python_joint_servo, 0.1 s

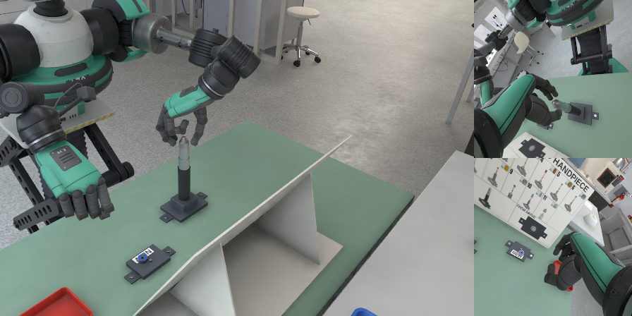R joints 96 70 -77 118 -113 71 -129, 531 -235 153, 3 7 -100, 100 0 3, 11, tips 17 28 106, 18 66 107, 6 43 75, -9 40 66, -21 39 60. L joints 96 12 -65 58 114 -112 -87, 501 11 188, -1 -1 -100, 81 59 -1, 29, tips 15 -25 124, 23 -69 126, 6 -68 125, -10 -40 66, -22 -39 60. Torso joints 219. Base. Camera 1066 -528 656, -51 66 -55, 76 64 6
right.servo_j([1.673, 1.215, -1.338, 2.053, -1.971, 1.245, -2.243])
right.gripper.move(0.011)
right.move_thumb(0.017, 0.028, 0.106)
right.move_index(0.018, 0.066, 0.107)
right.move_middle(0.006, 0.043, 0.075)
right.move_ring(-0.009, 0.040, 0.066)
right.move_little(-0.021, 0.039, 0.060)
left.servo_j([1.676, 0.201, -1.132, 1.005, 1.986, -1.950, -1.518])
left.gripper.move(0.029)
left.move_thumb(0.015, -0.025, 0.124)
left.move_index(0.023, -0.069, 0.126)
left.move_middle(0.006, -0.068, 0.125)
left.move_ring(-0.010, -0.040, 0.066)
left.move_little(-0.022, -0.039, 0.060)
torso.move(0.219)
base.move(0.000, 0.000, 0.000)

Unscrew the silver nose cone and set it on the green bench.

right.servo_j([1.671, 1.215, -1.339, 2.052, -1.971, 1.244, -2.243])
right.gripper.move(0.012)
right.move_middle(0.006, 0.044, 0.075)
right.move_little(-0.020, 0.039, 0.060)
left.servo_j([1.814, 0.132, -1.401, 0.868, 2.155, -2.002, -1.847])
left.gripper.move(0.019)
left.move_thumb(0.015, -0.029, 0.124)
left.move_index(0.023, -0.063, 0.126)
left.move_middle(0.006, -0.064, 0.125)
left.move_little(-0.021, -0.039, 0.060)
